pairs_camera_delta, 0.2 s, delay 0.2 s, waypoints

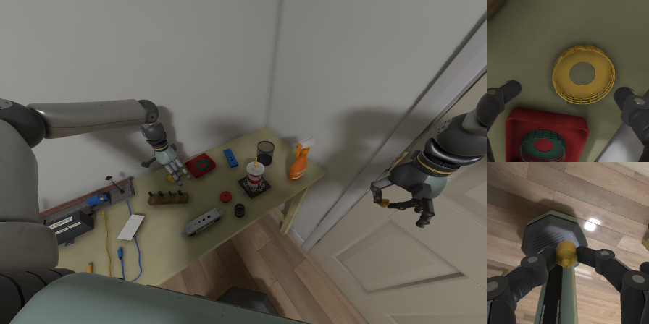R 400 112 454, 0 69 72, 85 38 -37, 13, tips 0 -17 145, 23 78 146, 0 13 145, -23 77 145. L -331 42 761, 0 69 72, -76 -47 45, 87, tips 0 53 145, 23 -102 129, 0 -51 147, -23 -102 129. Base. Head 10 46. Camera 639, 0 -69 -72

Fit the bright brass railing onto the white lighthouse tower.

R: position x=-1 y=+1 z=+0 rotation rx=-0.1 ry=-0.4 rz=-0.2 grip=-13 thumb thumb_x=+0 thumb_y=+15 thumb_z=-6 index index_x=+0 index_y=+1 index_z=-1 middle middle_x=+0 middle_y=-24 middle_z=-12 ring ring_x=+0 ring_y=+0 ring_z=+0 | L: position x=-10 y=+7 z=+21 rotation rx=-0.1 ry=-0.3 rz=-0.2 grip=+1 thumb thumb_x=+0 thumb_y=+0 thumb_z=+0 index index_x=+0 index_y=-1 index_z=+0 middle middle_x=+0 middle_y=+0 middle_z=+0 ring ring_x=+0 ring_y=+0 ring_z=+0 | base forward=+0 left=+0 turn_left=+0.0 | head pan=-0.1 tilt=-0.1
